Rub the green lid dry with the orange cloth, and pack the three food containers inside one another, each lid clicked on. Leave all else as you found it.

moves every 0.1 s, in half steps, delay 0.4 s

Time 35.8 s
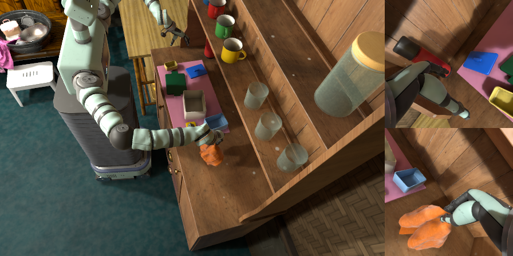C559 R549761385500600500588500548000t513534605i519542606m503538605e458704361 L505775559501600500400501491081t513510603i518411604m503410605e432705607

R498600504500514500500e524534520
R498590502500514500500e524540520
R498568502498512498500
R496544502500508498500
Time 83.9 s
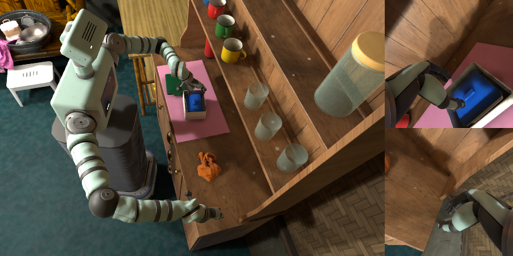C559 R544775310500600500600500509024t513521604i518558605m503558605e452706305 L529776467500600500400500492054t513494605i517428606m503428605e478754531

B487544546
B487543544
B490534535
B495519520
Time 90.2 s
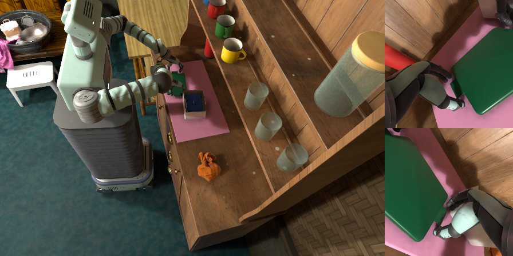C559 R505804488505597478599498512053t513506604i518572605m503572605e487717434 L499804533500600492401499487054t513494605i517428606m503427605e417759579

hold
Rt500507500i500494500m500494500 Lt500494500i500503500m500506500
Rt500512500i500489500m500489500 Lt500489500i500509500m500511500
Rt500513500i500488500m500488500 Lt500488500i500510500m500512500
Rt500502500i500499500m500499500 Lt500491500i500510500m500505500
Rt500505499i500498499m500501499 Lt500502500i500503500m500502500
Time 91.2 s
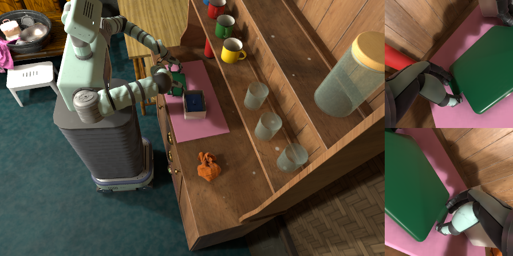C559 R505805488505597478599498512036t513515605i518564606m503563605e487718434 L499805533500600492401499487036t513485605i517436606m503438606e417760579

Lm500502500
Rt500506499i500495499
hold
hold
R498480498 L498480498
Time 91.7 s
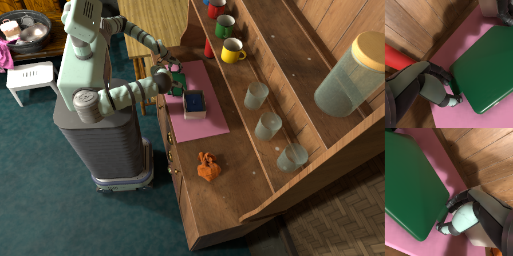C559 R505805488505597478599498512036t513516604i518565605m503563605e487718434 L499805533500600493401499487035t513485605i518436606m503439605e417760579

R498462498 L498460498t500494499
R498442498 L498442498
R498426498 L498428496t500493499i500505499
R498422496 L498420496
R503424490 L503422490t500492499m500502499
R515444471 L517444469
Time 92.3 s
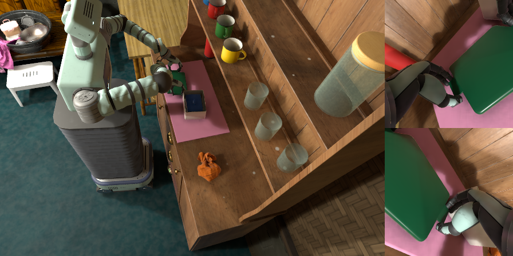C559 R505800488505597478599498512035t513516604i518565605m503563605e487713433 L499800533500600492401499487035t513485604i518436605m503439605e418757580

R529468448 L531468449500502500500
R538486435500502500500 L538486435i500506499
R538496431 L540496431
R538500433 L538498431500502500500
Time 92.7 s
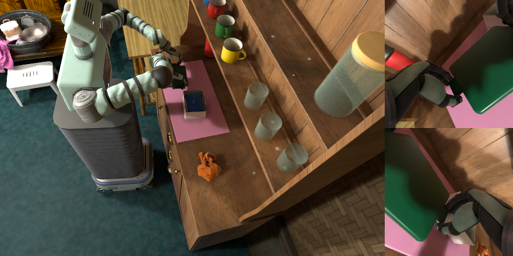C559 R505786487505598478599498512035t512516604i518565605m503563605e488703430 L499786532500600493401499487035t513485604i518437605m503439605e422750583

R536498435498502500500 L536498433
R536498433 L536498433
R536498433 L536498433
R536498433 L538498431500502498500
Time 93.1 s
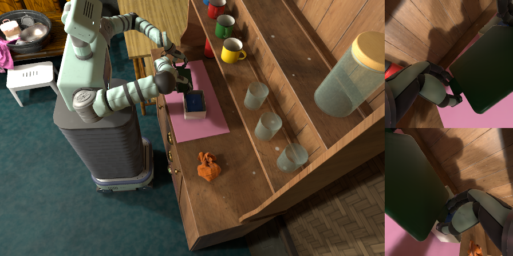C559 R513782474505598478599498511035t512516604i518565605m503563605e492699418 L508782520500600493401499487034t513485604i518436605m503440605e437754576

R536498433 L538498433
R536498437500502500500 L536496437
R531498445 L531496443
R520498462 L520498462
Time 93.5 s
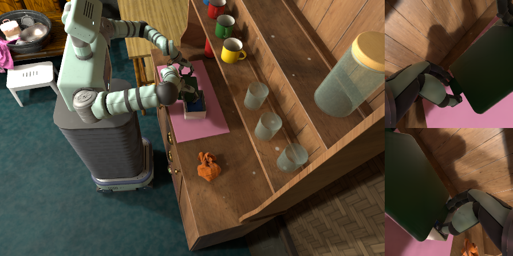C559 R522782460504597478599498510035t512516604i518565605m503563605e494699404 L516783505500600493401499488034t513485604i518436605m503440605e451757565

R510496479 L508498481
L501496492498502500500
hold
hold
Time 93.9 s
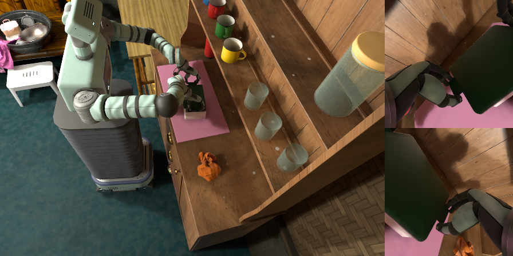C559 R530783446504597478600498509035t512516604i518565605m503563605e494699392 L525783491500600493401499489034t513485604i518436605m503440605e461758552

hold
hold
hold
hold
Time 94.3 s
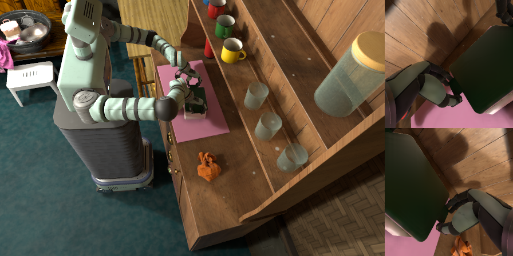C559 R531783443504597478600498509035t512516604i518565605m503563605e494700389 L526783489500600492401499489034t513485604i518436605m503440605e463759550

R496498502
hold
Rt502506500i499494500m501499500
hold
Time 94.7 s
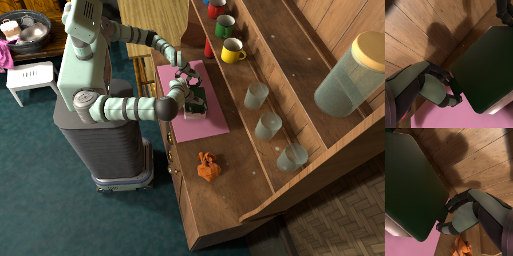C559 R531783443504597478600498509035t512516604i518565605m503563605e494700389 L526783489500600492401499489034t513485604i518436605m503440605e463759550

Rt502504500i499496500
R498502500 L498504498
R498514502t501505499 L498516500
R498518502 L498518500
R498514500 L498512500
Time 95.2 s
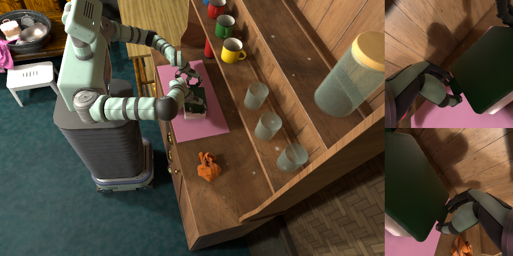C559 R531783444504597478600498509036t513516605i517564606m503563605e494700389 L526783489500600492401499489034t513485604i518436605m503440605e463759550

R498508500t501506499 L498508500
R498506500t501505499i501497499 L496506498
L496504498
R496500500
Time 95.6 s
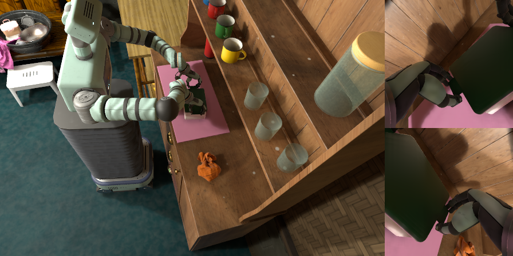C559 R531786444504597478600498509036t513515605i517564606m504563605e495702390 L526786489500600492401499489034t513485604i518436605m503440605e462760550

Ri500496500
Rt501506500
Rt501507499i500495499
Rt500504500i500497500 Lt501496500i500503500
